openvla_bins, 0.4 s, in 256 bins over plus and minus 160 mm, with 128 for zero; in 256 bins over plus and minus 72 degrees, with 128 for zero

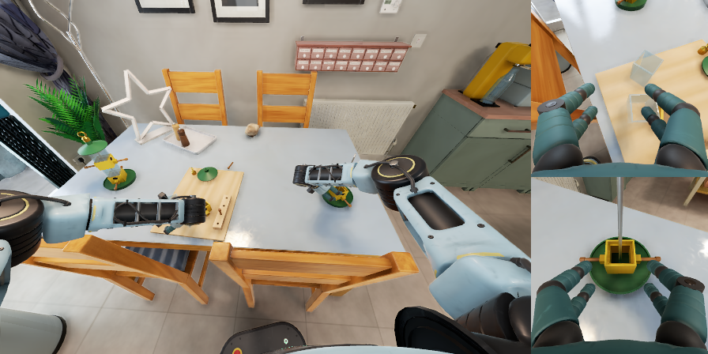R 287 51 784, 69 24 68, 40 66 -64, 72, tips 19 -44 131, 19 44 131, -19 44 131, -19 -44 131. L -342 144 652, -64 22 74, 48 -63 61, 65, tips 18 41 131, 19 -40 131, -19 -40 131, -19 40 131. Base. Head -11 46. Camera 681, 0 -69 -72

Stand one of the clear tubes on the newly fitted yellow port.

127 127 126 128 128 128 163 128 128 128 128 128 128 128 128 128 128 128 128 130 126 125 129 128 127 150 128 128 128 128 128 128 128 128 128 128 128 128 128 128 128 128 128
